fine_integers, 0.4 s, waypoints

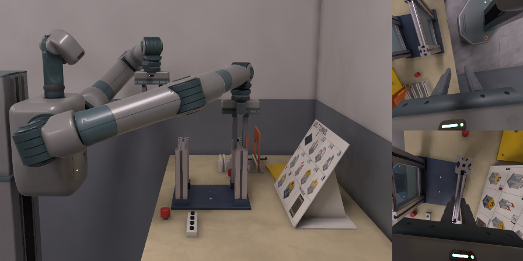R 653 135 193, 0 0 -100, 100 1 0, 19. L 334 311 277, 0 0 -100, -100 1 0, 42. Base. Camera 519 -1511 580, -1 98 -20, 100 1 0
65347,13502,19335,-22111,-22313,105,1936,33402,31080,27725,-22113,22289,1,4236,0,0,0

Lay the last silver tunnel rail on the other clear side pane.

65420,13517,19716,-22092,-22293,-1,3593,35265,32300,27461,-22101,22296,-3,3543,-3,1,4
